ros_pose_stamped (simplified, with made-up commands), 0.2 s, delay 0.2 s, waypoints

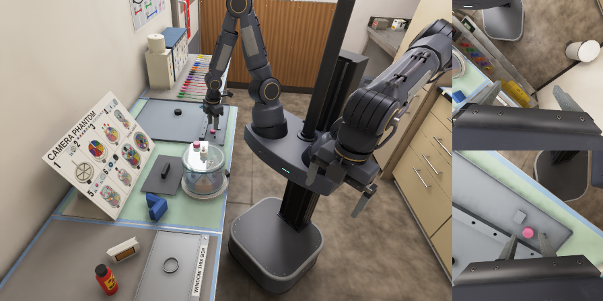R 203 -373 54, 0 0 -100, 13 99 0, 44. L 397 323 307, 0 0 -100, 0 100 0, 110. Base. Camera 854 459 758, -52 -58 -63, -76 64 4
right_pose: {position: {x: 0.2026, y: -0.3727, z: 0.0545}, orientation: {x: -0.065, y: -0.998, z: -0.001, w: 0.001}}
right_gripper: {position: 0.0437}
left_pose: {position: {x: 0.3970, y: 0.3229, z: 0.3071}, orientation: {x: 0.000, y: -1.000, z: 0.000, w: 0.001}}
left_gripper: {position: 0.1100}
base: {forward: 0.0000, left: 0.0000, turn_left: 0.000}

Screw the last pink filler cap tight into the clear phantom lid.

right_pose: {position: {x: 0.2026, y: -0.3727, z: 0.0245}, orientation: {x: -0.065, y: -0.998, z: -0.001, w: 0.001}}
right_gripper: {position: 0.0367}
left_pose: {position: {x: 0.3969, y: 0.3228, z: 0.3073}, orientation: {x: 0.000, y: -1.000, z: 0.000, w: 0.000}}
base: {forward: -0.0005, left: -0.0005, turn_left: 0.000}
